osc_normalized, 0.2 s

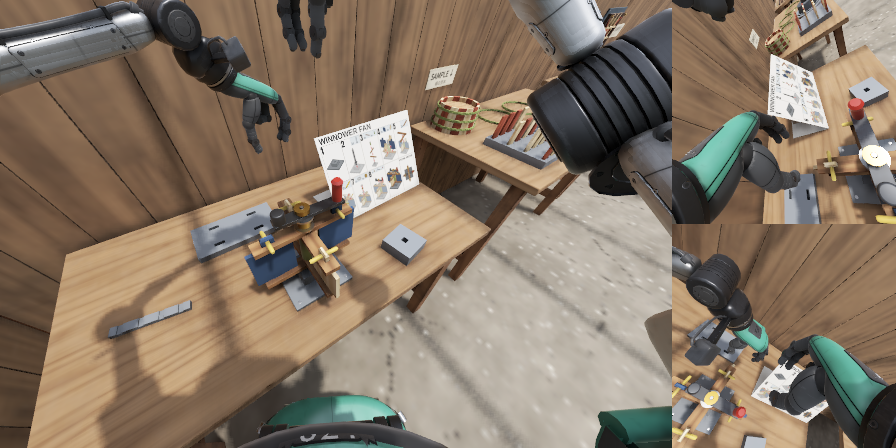R 551 14 532, 0 0 -100, 87 50 0, 42, tips 15 18 124, 24 75 125, 6 75 125, -10 40 66, -21 39 60. L 591 106 362, 0 -1 -100, -77 64 0, 52, tips 15 -13 124, 24 -80 125, 7 -80 125, -10 -41 66, -21 -39 59. Base. Head -3 41. Camera 123 -5 590, 68 -4 -73, -6 -100 1

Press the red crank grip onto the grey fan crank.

done
